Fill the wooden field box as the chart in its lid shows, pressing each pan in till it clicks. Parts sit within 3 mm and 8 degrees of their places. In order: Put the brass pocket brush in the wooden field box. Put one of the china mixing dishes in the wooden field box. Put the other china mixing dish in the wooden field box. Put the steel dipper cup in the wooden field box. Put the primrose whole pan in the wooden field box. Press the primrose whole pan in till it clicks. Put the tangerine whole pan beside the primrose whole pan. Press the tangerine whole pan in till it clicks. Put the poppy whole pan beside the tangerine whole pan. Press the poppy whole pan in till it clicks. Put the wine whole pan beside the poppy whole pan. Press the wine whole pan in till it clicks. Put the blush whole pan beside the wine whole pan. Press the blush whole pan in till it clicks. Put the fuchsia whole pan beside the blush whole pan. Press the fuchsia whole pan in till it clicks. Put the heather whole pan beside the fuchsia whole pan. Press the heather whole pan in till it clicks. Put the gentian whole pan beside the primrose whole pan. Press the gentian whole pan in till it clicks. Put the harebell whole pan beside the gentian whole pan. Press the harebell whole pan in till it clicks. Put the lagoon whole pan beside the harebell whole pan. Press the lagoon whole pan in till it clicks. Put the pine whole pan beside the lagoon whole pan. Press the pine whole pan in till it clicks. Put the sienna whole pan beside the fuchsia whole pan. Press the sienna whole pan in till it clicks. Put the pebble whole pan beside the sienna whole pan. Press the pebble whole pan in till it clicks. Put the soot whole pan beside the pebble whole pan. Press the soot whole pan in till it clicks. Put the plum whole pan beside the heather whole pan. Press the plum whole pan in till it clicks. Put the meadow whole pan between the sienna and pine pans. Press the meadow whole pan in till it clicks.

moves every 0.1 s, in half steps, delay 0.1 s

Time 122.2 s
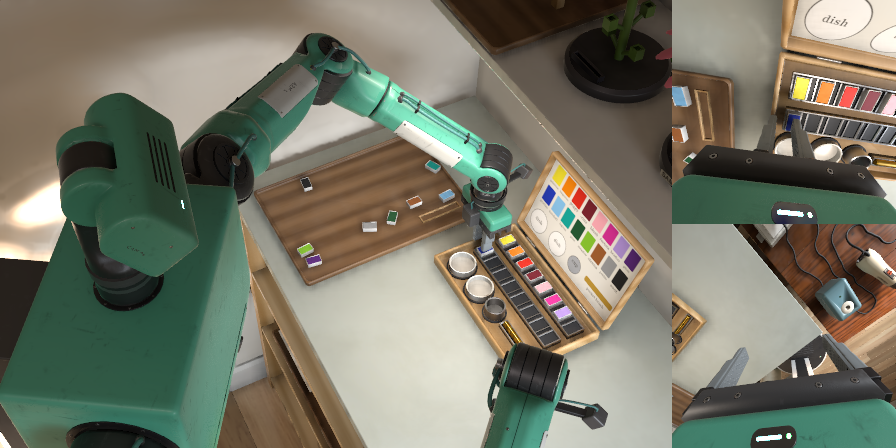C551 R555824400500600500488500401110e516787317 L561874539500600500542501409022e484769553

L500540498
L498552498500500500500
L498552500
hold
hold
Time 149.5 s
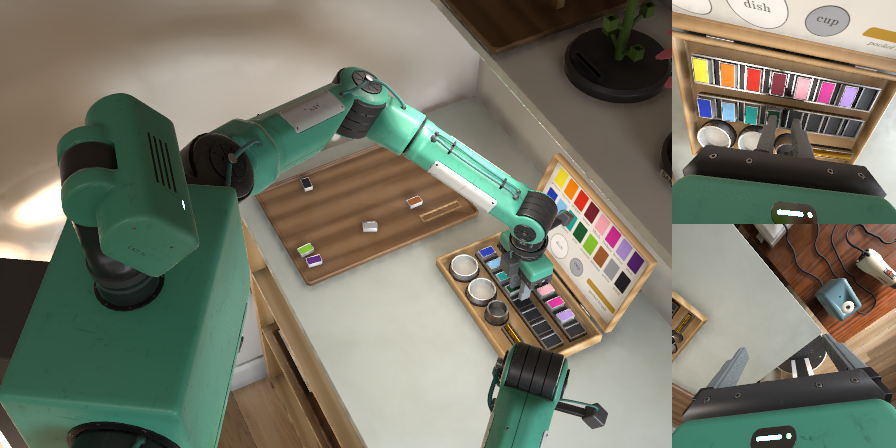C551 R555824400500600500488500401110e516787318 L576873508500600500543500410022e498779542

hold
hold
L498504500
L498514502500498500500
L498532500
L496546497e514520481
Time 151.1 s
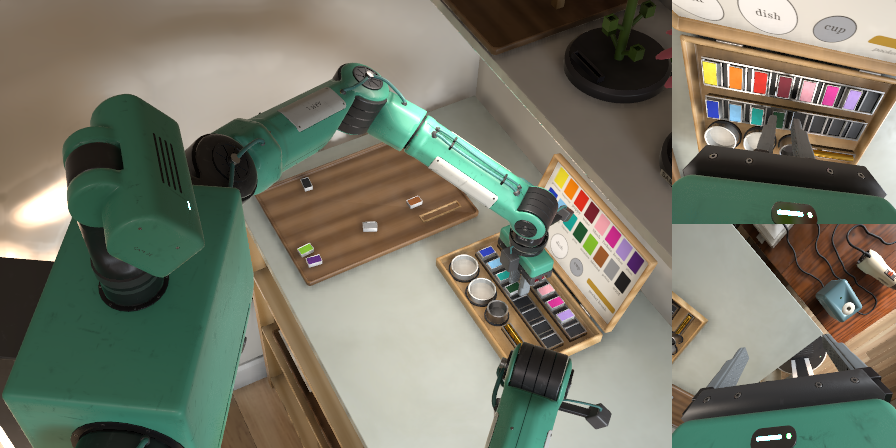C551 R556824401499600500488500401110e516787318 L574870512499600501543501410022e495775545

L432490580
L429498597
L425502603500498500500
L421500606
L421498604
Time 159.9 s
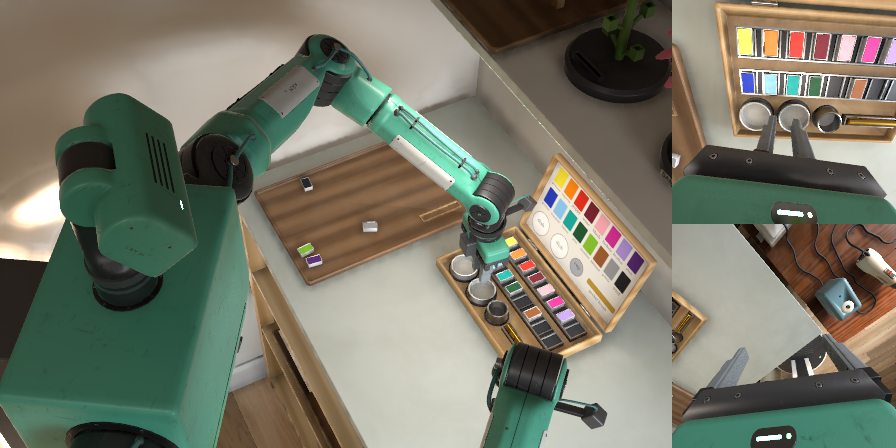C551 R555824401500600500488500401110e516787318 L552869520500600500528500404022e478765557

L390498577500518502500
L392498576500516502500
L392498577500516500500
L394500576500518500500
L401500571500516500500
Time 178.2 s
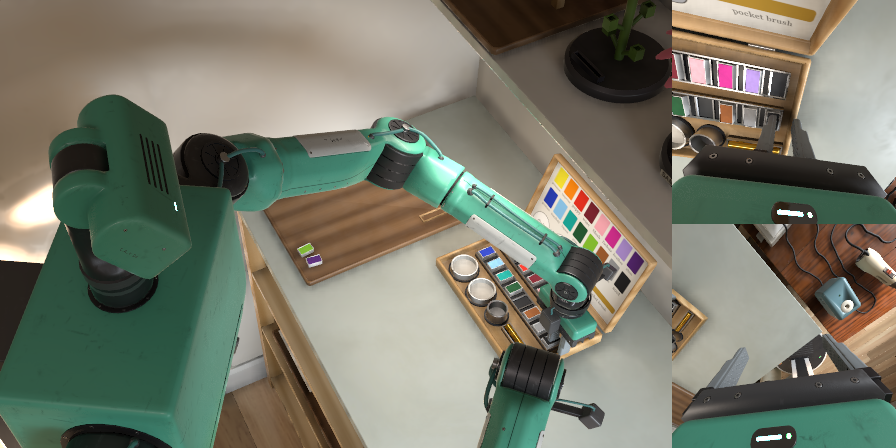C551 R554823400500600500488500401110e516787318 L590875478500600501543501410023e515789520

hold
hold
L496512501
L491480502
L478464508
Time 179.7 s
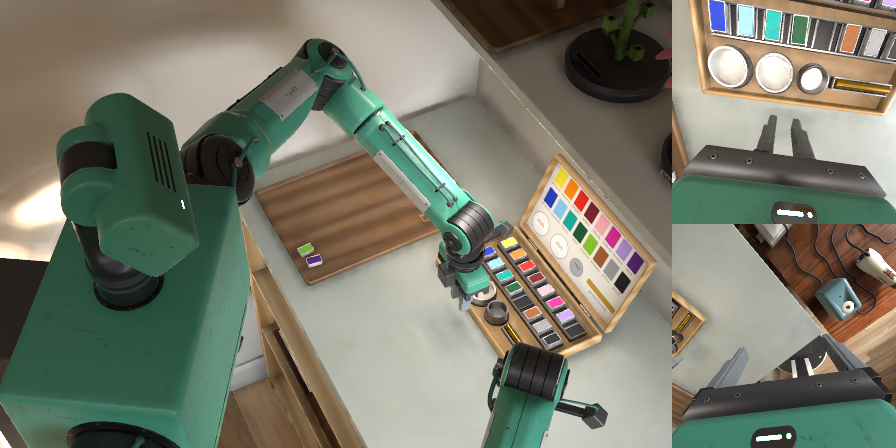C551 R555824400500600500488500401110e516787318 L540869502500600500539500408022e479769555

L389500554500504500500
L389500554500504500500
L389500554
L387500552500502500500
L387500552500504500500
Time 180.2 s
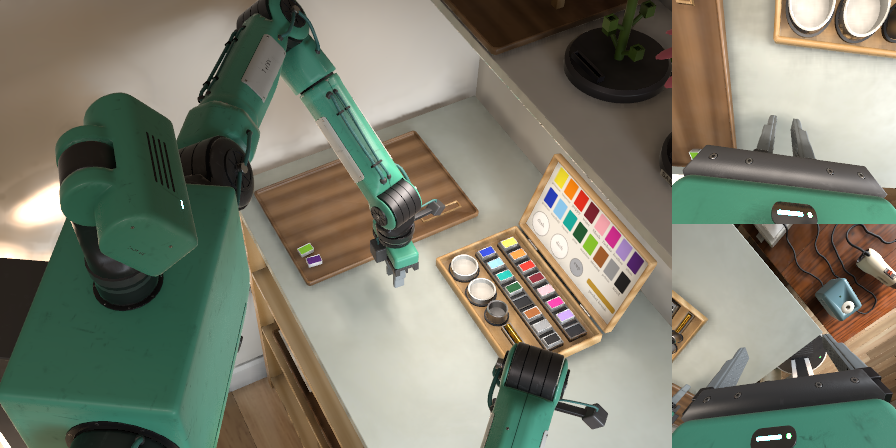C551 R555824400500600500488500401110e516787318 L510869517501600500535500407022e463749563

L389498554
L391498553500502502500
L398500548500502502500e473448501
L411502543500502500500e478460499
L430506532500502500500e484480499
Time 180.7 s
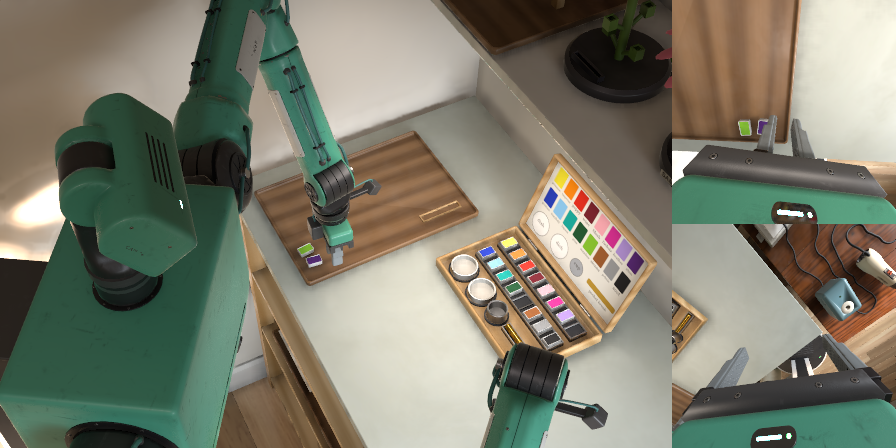C551 R555824400500600500488500401110e516787318 L482869531500600500533500406022e454732564

L451512520
L476516509
L491514502
hold
hold
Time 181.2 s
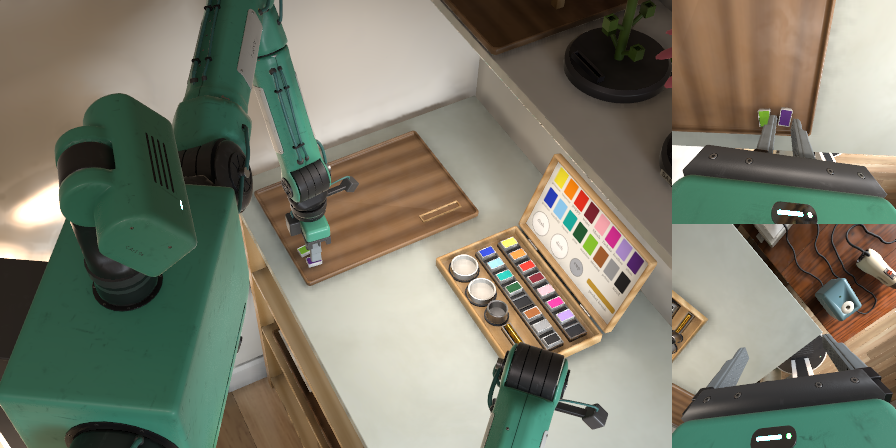C551 R555824400500600500488500401110e516787318 L476873535500600500533500405022e454733564

hold
hold
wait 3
L496500497
hold
L498500500
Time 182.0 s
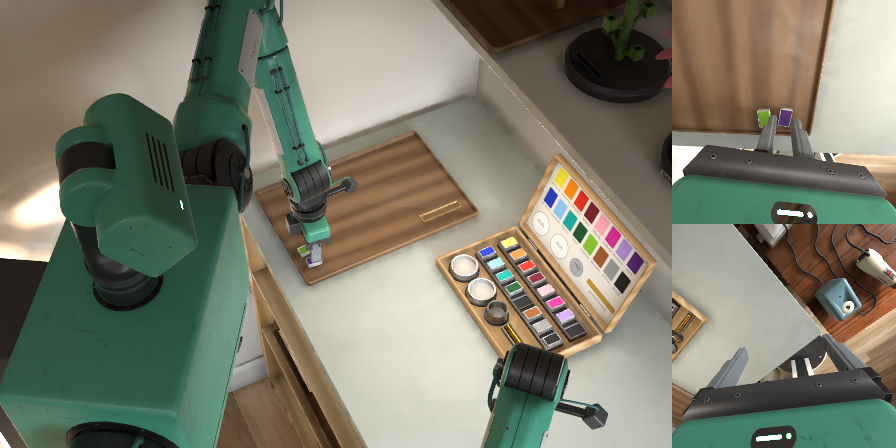C551 R555824400500600500488500401110e516787318 L476873534500600500533500405022e454733564

hold
hold
hold
L502504498500502500500
L505510497
L504512499500502500500
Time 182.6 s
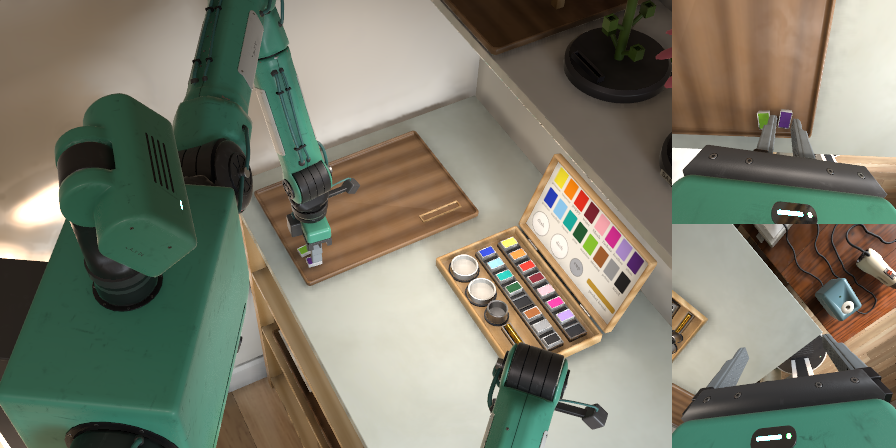C551 R555824400500600500488500401110e516787318 L477874534500600500532500405022e454734564

L502512500
L498514498
L496514497
L498508498
L498502500
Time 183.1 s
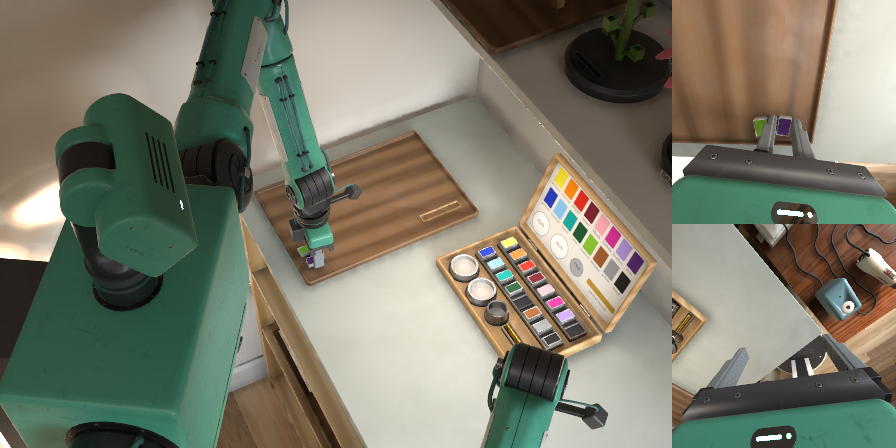C551 R555824400500600500488500401110e516787318 L477878535499600500531500405022e456738564

hold
hold
L496498497500500498478
hold
L498498498
hold
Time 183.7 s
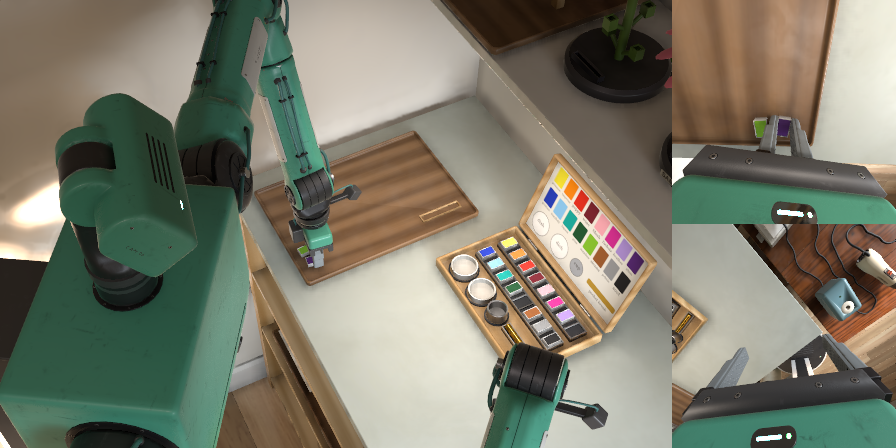C551 R555824400500600500488500401110e516787318 L477878535500600500531500405018e456738564

L498496498
L496484497
L500470498
L518458492
L539456482
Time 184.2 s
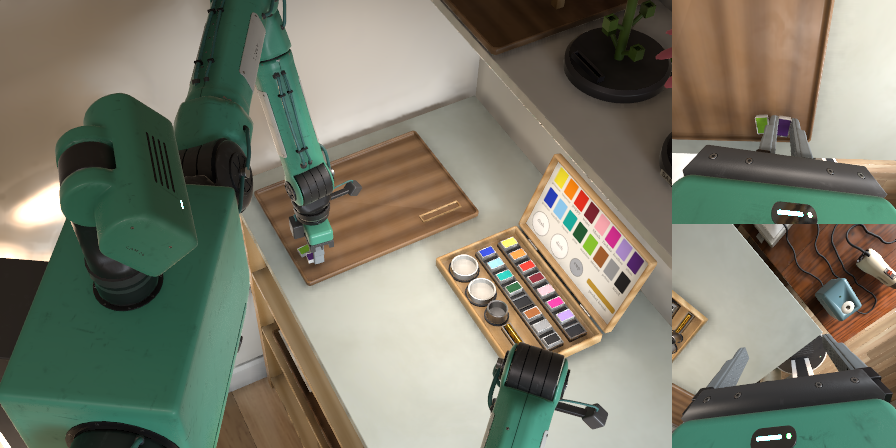C551 R555824400500600500488500401110e516787318 L479873534500600500531500405018e454734564

L567470471502498500500
L590488462
L607498457500496500500
L614498454
L617498451500496500500
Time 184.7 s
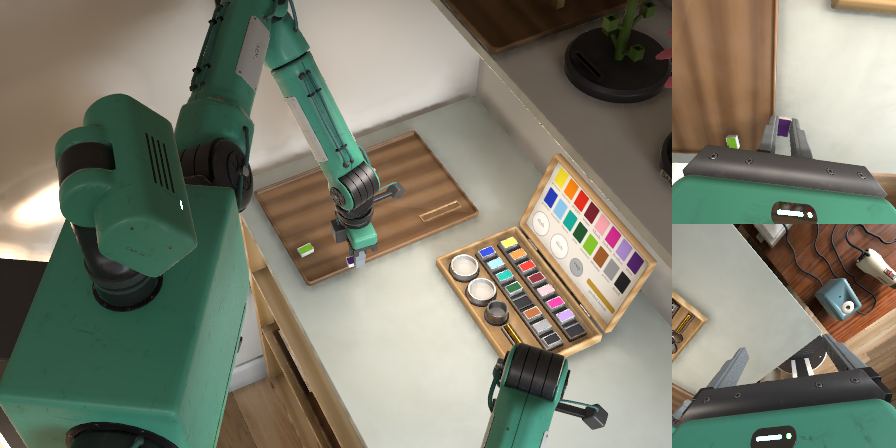C551 R555824400500600500488500401110e516787318 L505869524500600500533500406018e460744564

L616496453
L618496453500496498500
L618496453
L618496451500496498500e571572466
L618496453e576566459
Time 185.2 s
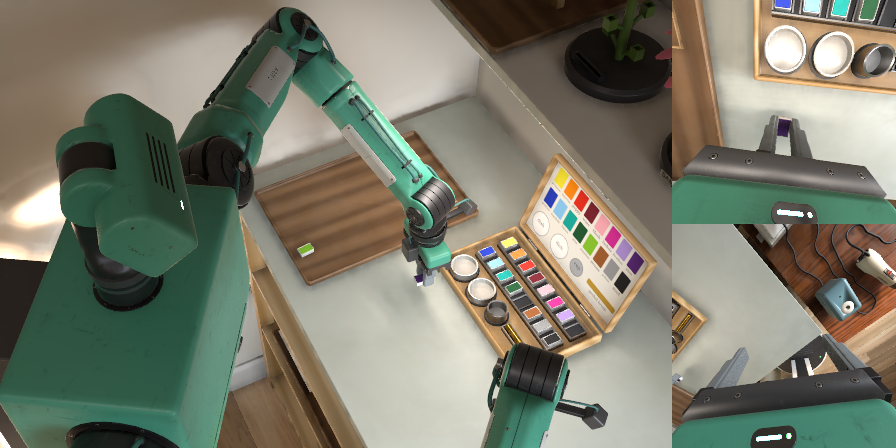C551 R555824400500600500488500401110e516787318 L537869512500600500537500407018e475764558

L618496451500498498500e580564451
L617498451500496500500
L616496453
L616496453500496498500
L616496453
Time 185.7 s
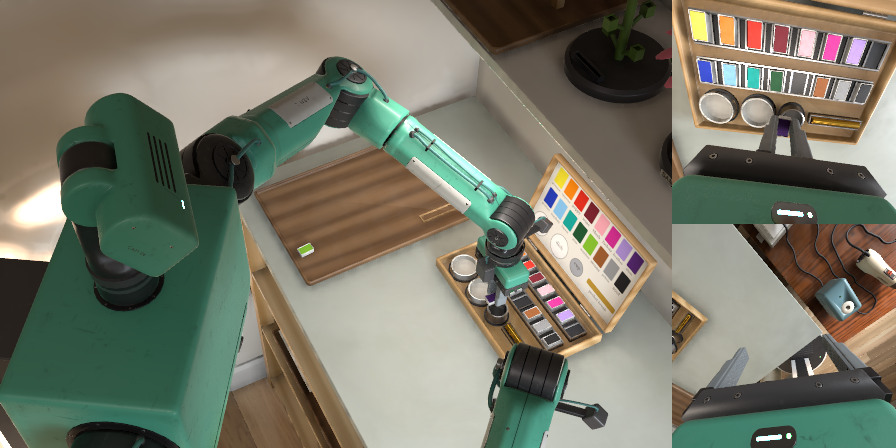C551 R555824400500600500488500401110e516787318 L570869499499600499540500408018e496779543

L614498454502496498500e587532416
L607498457e584522413
L594498460500498498500
L569504472500498498500
L544510483
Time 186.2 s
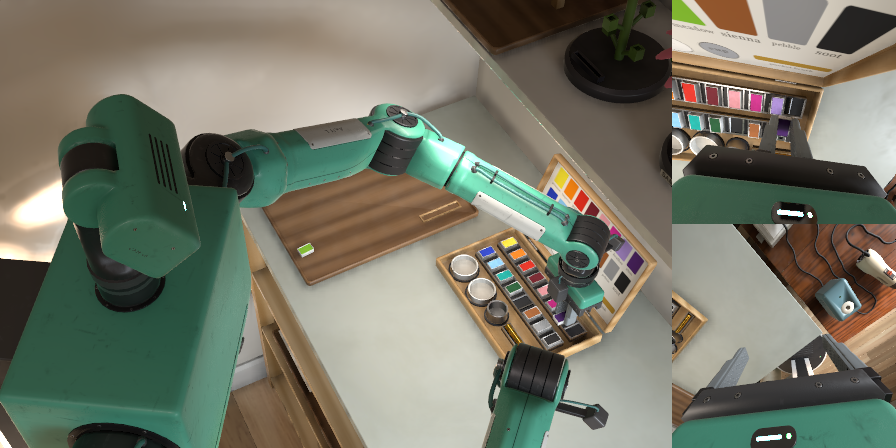C551 R555824400500600500488500401110e516787318 L598870488499600500542500409018e516785522

L520514492
L505512497
L498506500
hold
hold
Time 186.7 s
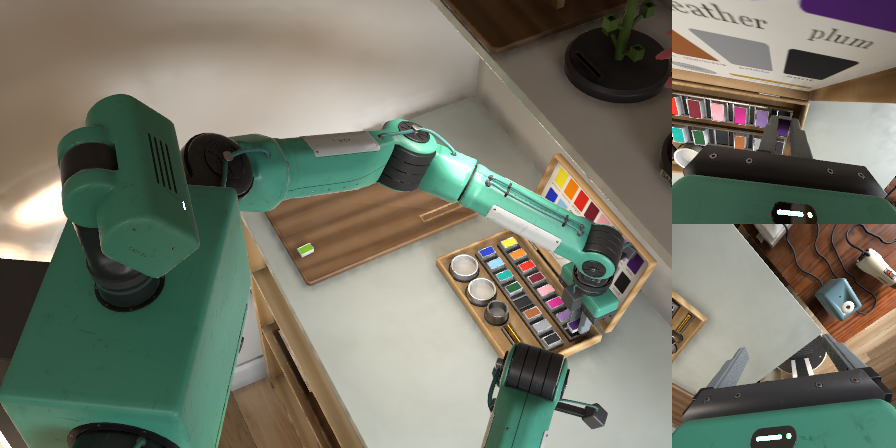C551 R555824400500600500488500401110e516787318 L601873488500600500542500409018e518787518

hold
hold
hold
L496496499
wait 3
L498504500500498500500
L498512500
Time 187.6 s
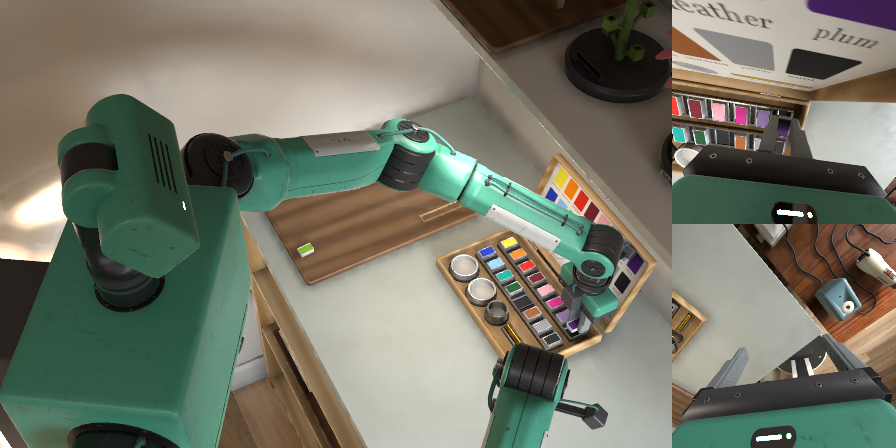C551 R555824400500600500488500401110e516787318 L601873488500600500542500409018e518787517

L498512498
L498508498
L498506498
L496506499
hold
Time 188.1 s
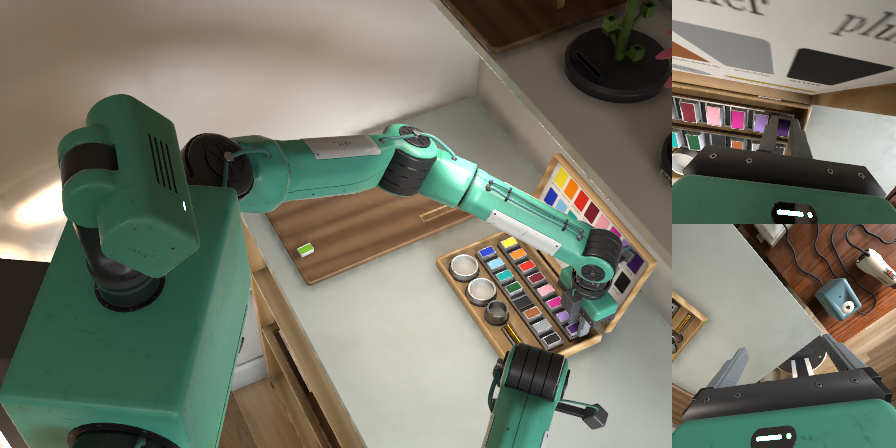C551 R555824400500600500488500401110e516787318 L601876488500600500543500410018e518788516

hold
hold
L496502499500500500510
L496502499500500500504
hold
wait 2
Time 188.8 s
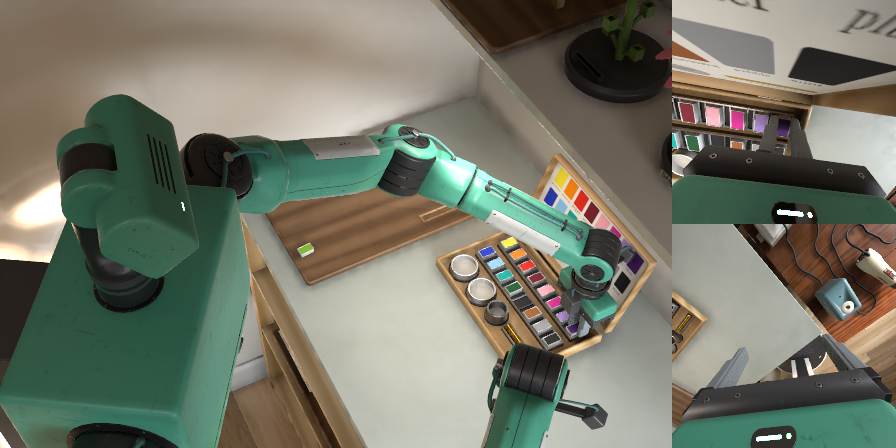C551 R555824400500600500488500401110e516787318 L601876488500600500543500410022e518789516

L498498498
L498492498
L498478498
L500474490
L501484478
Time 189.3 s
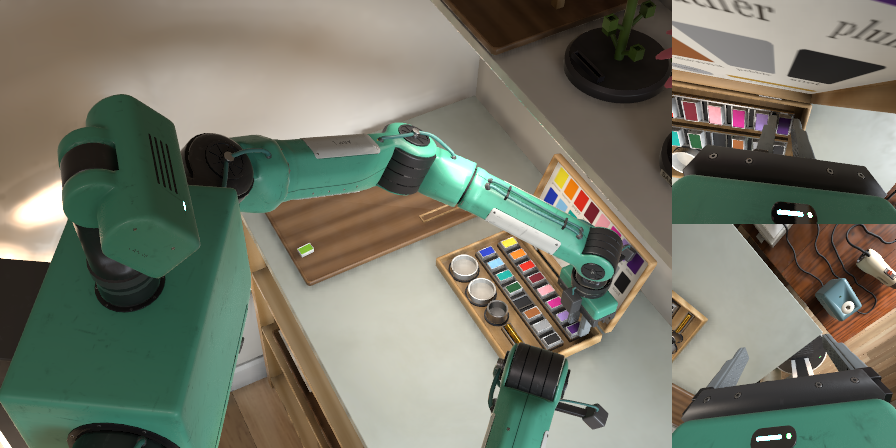C551 R555824400500600500488500401110e516787318 L601874487500600500543500410022e518788517

L501498474
L500506482
L498522491
L496544499
L496552501
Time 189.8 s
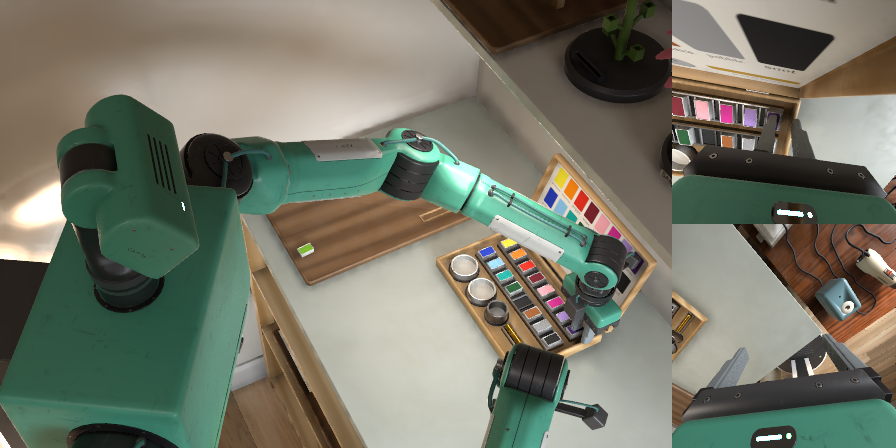C551 R554824400500600500488500401110e516787318 L602875483500600500543500410023e519789513

L496554501
hold
hold
R505502503 L505506503500500500500
hold
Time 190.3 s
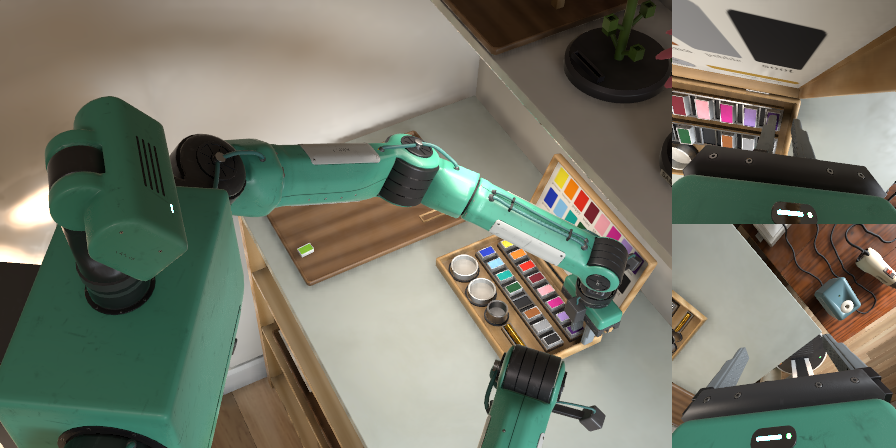C551 R555824400500600500488500401110e516787318 L602875484498600503543504410023e521789511

R502498502
hold
hold
hold
L496504501
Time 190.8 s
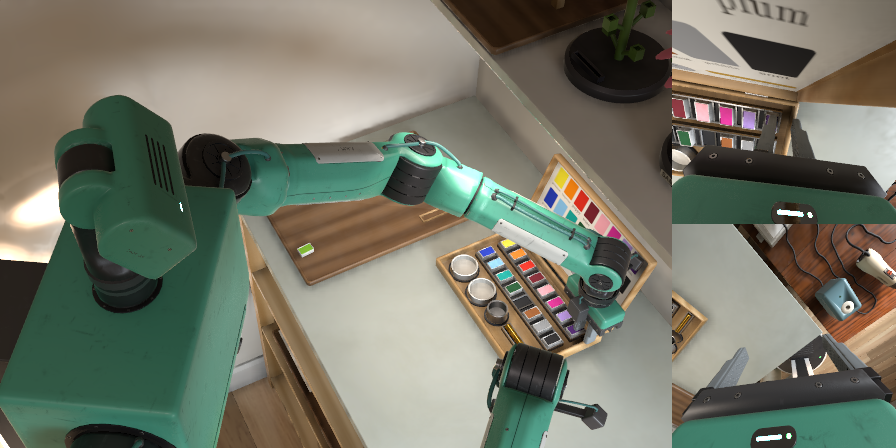C551 R555824400500600500488500401110e516787318 L603875484499600502543502410022e520789512

L496502501
L496500501
L496498501
L496492501498500500500
L496482501496500499500
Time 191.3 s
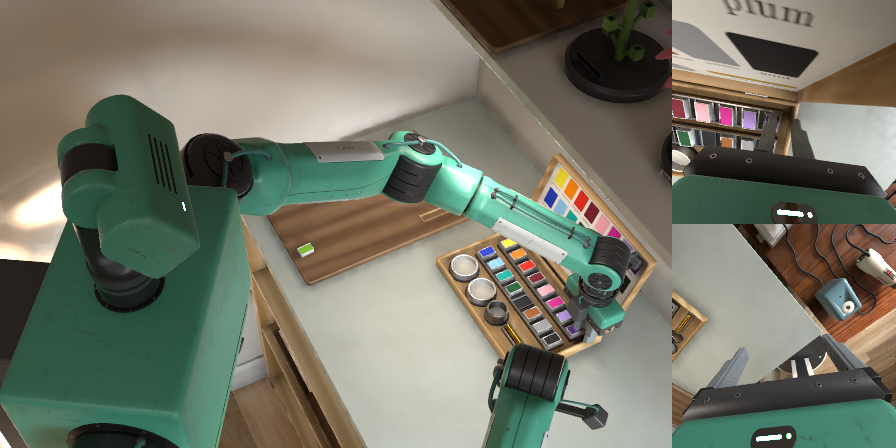C551 R555824400500600500488500401110e516787318 L603875484499600501543501410022e520789513

L485472503
L465470511
L440480524
L417490536500498498500
L399496544e434480580
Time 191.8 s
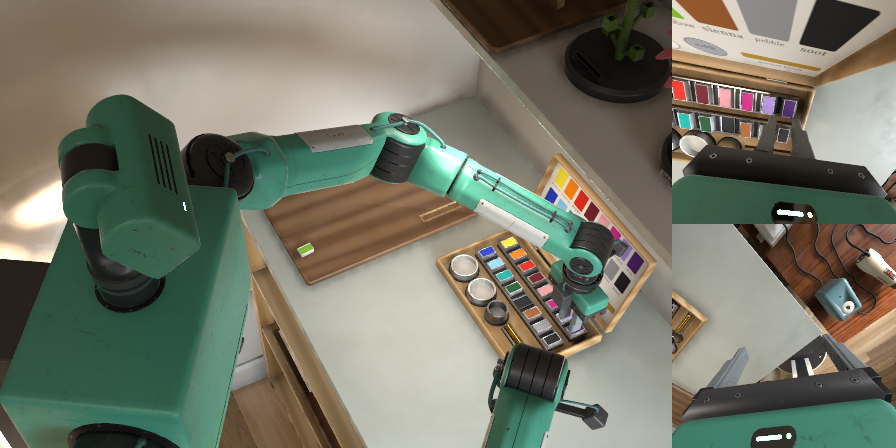C551 R555824400500600500488500401110e516787318 L591870489501600500544500410022e510786527

L390498548500498500500
L385498552500498502500
L383500551500498502500
L383500549
L383500549498498500500
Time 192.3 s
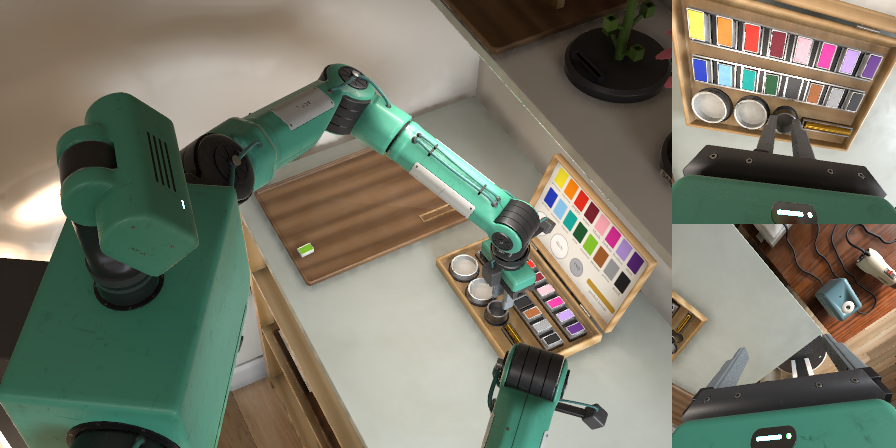C551 R555824400500600500488500401110e515787318 L560870503501600500545500411022e488777548

L383498551498496502500
L385498552500496502500
L385500550
L385500550
L383500549500498500500
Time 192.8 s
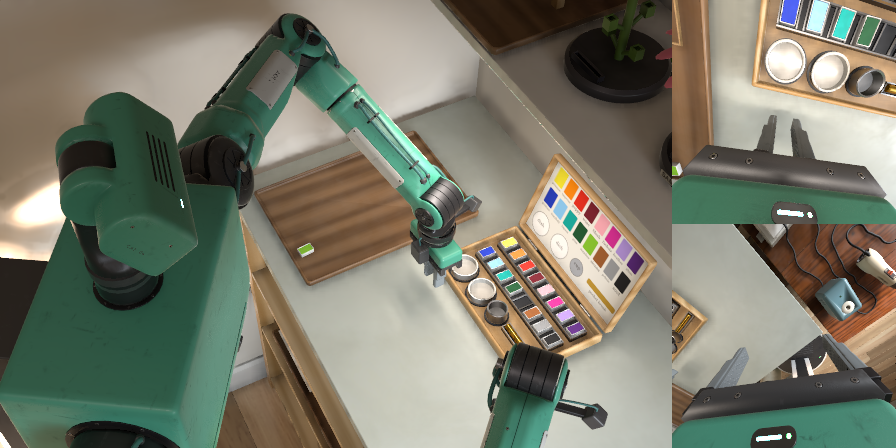C551 R555824400500600500488500401110e515787318 L529870517500600500547500412022e469759561

L385498550
L383500549500498502500
L383500549500498502500
L385500550500496500500
L385498550e471440500
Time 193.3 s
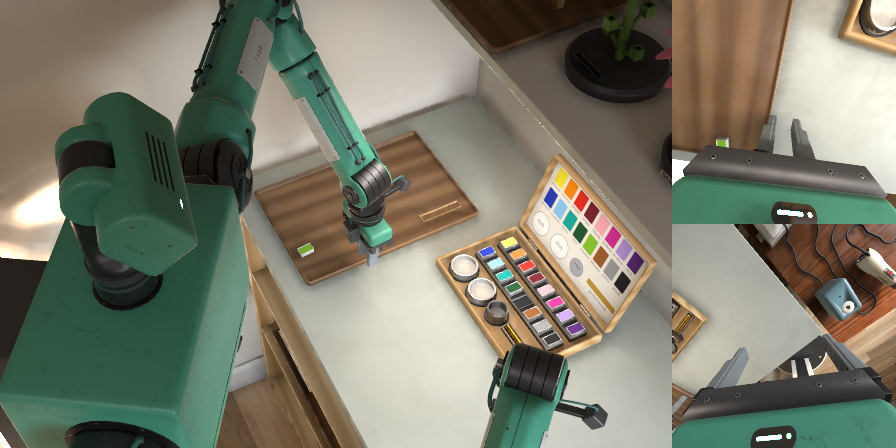C551 R555824400500600500488500401110e515787318 L498870531501600500549500413022e458737564

L390498546
L402500541500498502500
L417504534500498502500
L442510525
L465514513
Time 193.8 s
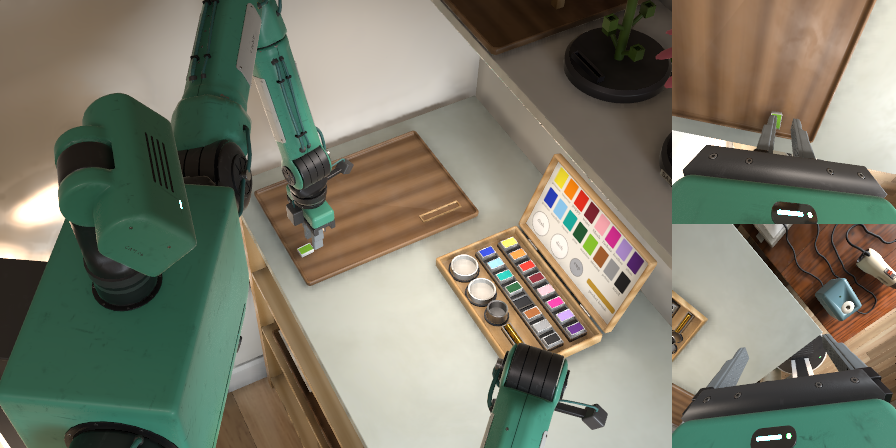C551 R555824400500600500488500401110e516787318 L474871542500600499550499414022e453728563

L485514503
L496510499
hold
hold
hold
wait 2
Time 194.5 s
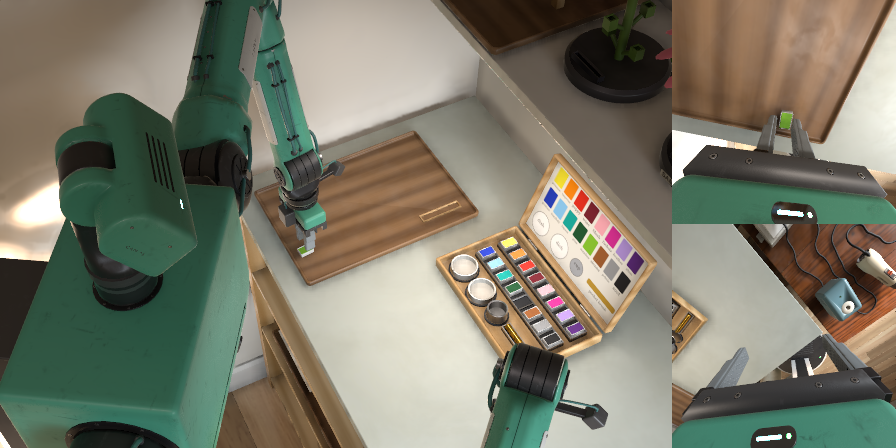C551 R555824400500600500488500401110e516787318 L472873542500600499550500414022e454730564

L496500497
hold
hold
L498498498500498500507
L495502495
L494508491500498500500
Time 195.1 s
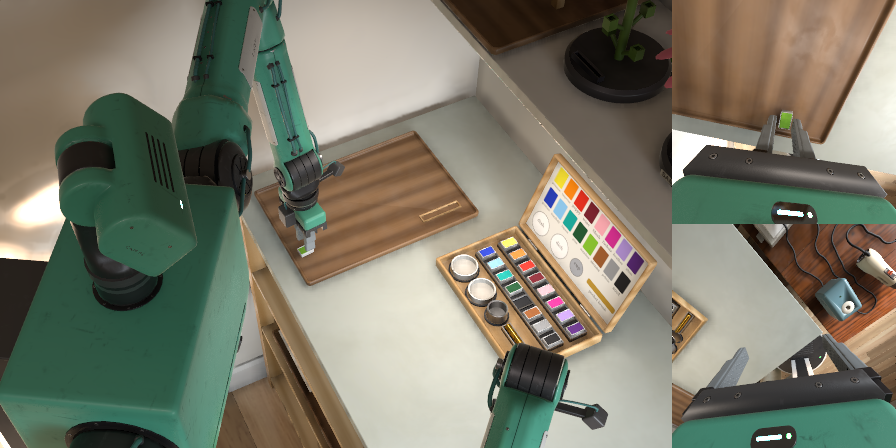C551 R555824400500600500488500401110e516787318 L472874542500600499551500414029e454730564

L495510493
L497510495500498498500
L496514497
L496516497
hold
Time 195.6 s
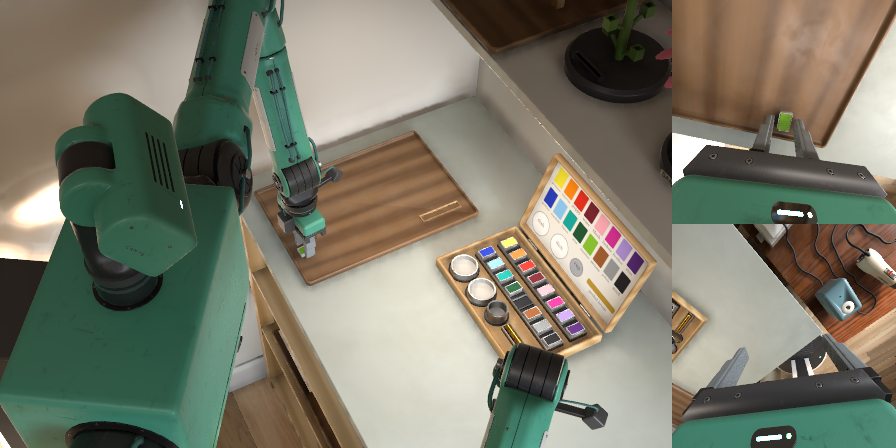C551 R555824400500600500488500401110e516787318 L472878541500600499552499415029e455734564

hold
hold
L496498497500500500471
hold
hold
hold
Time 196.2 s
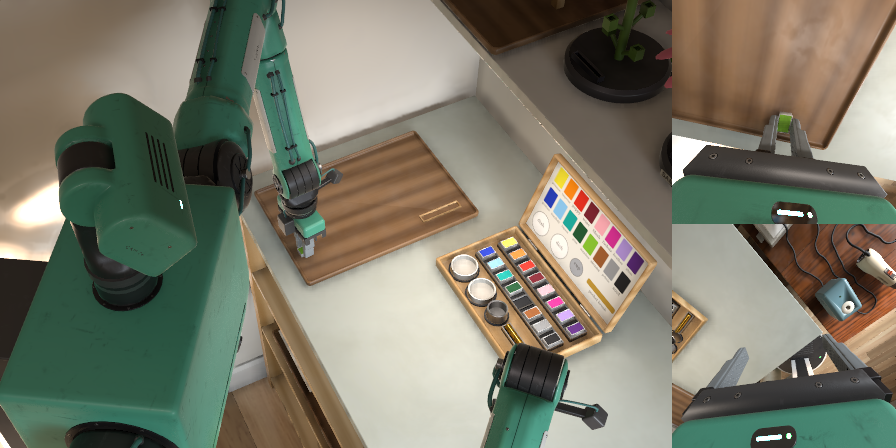C551 R555824400500600500488500401110e516787318 L471878541500600499552499415018e455734564

L498492500
L498476500
L508462493
L525456487
L549462480502502500500
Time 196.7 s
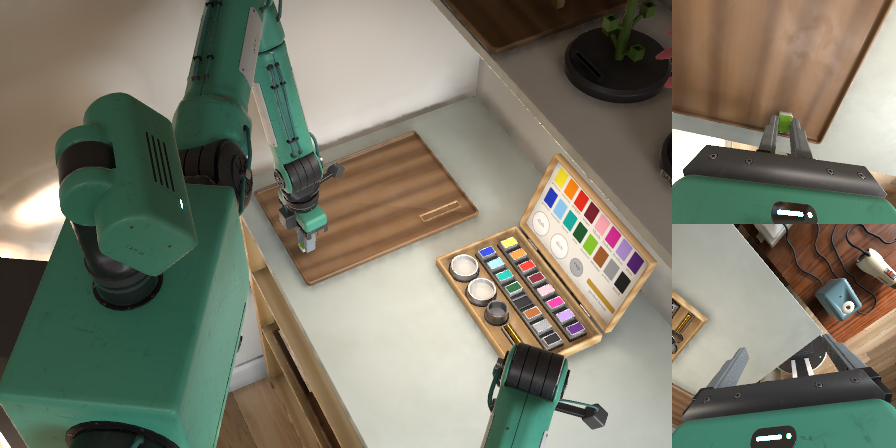C551 R555824400500600500488500401110e516787318 L474871540500600499552499415018e454729564

L576480469
L596494463500504500500
L608500461
L613498460
L613496456500504498500
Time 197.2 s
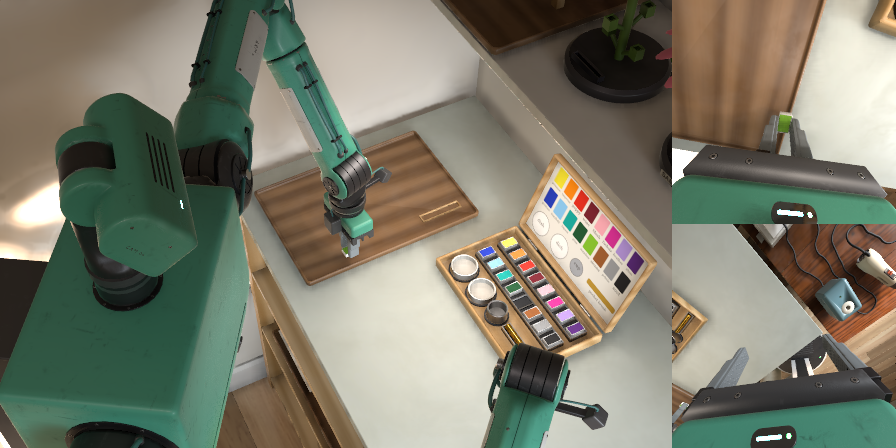C551 R555824400500600500488500401110e516787318 L501869531500600500550500414018e458739564

L613496456
L613496458500504500500
L613496458
L613498458500502498500e556576477
L613498458500504498500e563572470
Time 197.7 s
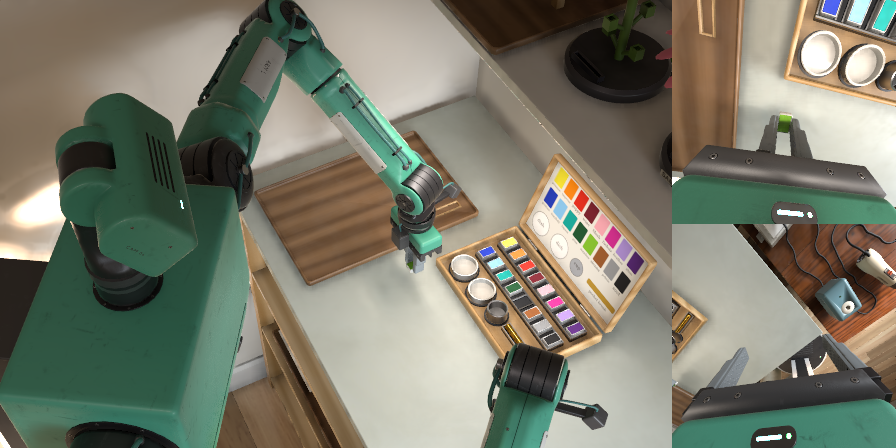C551 R555824400500600500488500401110e516787318 L532869520500600499547499412018e469759560

L613496456e569570463
L613496456502502498500
L613496458502502498500
L606496461500504498500
L598496463
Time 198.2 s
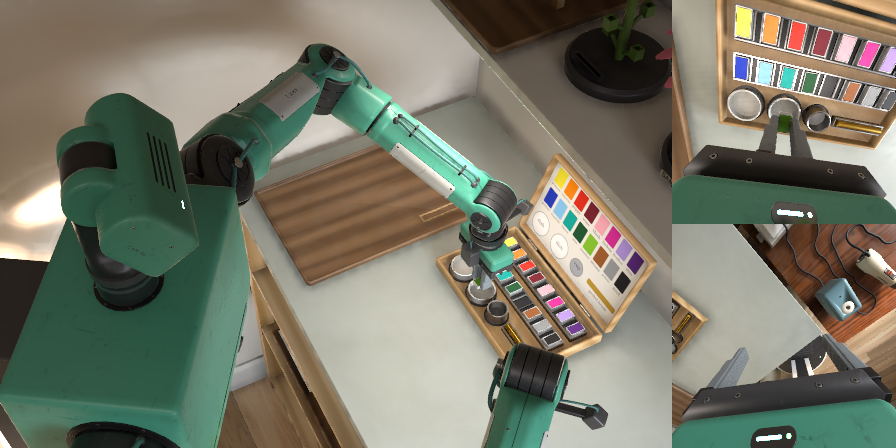C551 R555824400500600500488500401110e516787318 L564869509500600499545500410018e488776549

L580500470500502498500
L556508477
L532512486
L511512494
L500508498
